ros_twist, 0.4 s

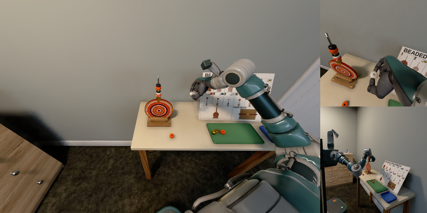R 460 -367 230, 20 39 -90, 89 -45 1, 10, tips 18 29 107, 18 63 108, 7 45 63, -10 42 56, -22 42 51. Base. Head -25 42. Camera 128 -41 555, 67 -31 -67, -42 -91 0

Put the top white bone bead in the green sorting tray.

twist: {linear: {x: -0.105, y: -0.137, z: -0.151}, angular: {x: -0.02, y: 0.00, z: -0.02}}
gripper: {position: 0.000}
thumb: {thumb_x: 0.000, thumb_y: 0.000, thumb_z: 0.000}
index: {index_x: 0.000, index_y: 0.000, index_z: 0.000}
middle: {middle_x: 0.000, middle_y: 0.000, middle_z: 0.000}
ring: {ring_x: 0.000, ring_y: 0.000, ring_z: 0.000}
little: {little_x: 0.000, little_y: 0.000, little_z: 0.000}
cmd_vel: {linear: {x: 0.000, y: 0.000}, angular: {z: 0.000}}
head: {pan: 0.00, tilt: 0.00}
